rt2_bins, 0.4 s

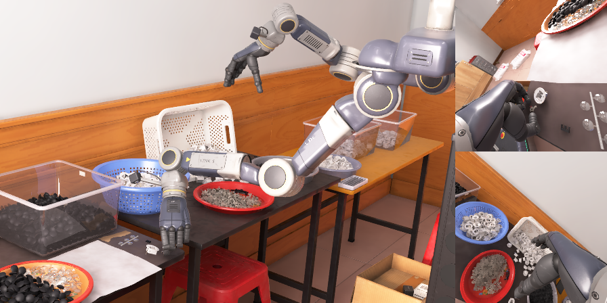R 578 25 364, 0 0 -100, 100 0 0, 96, tips 15 -12 123, 21 106 124, 4 106 125, -13 107 122, -28 104 102. L 485 448 -1, -2 1 -100, 66 -75 -2, 12, tips 17 -28 106, 18 -66 108, 6 -44 74, -10 -40 67, -21 -39 60. Camera -501 1616 717, 55 -79 -28, -81 -59 7

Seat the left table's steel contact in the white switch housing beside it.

0 128 128 128 128 128 128 0 128 128 128 128 128 128 128 128 128 128 128 128 128 128 128 127 128 126 128 128 128 223 128 128 128 128 128 128 128 128 128 128 128 128 128 128 128
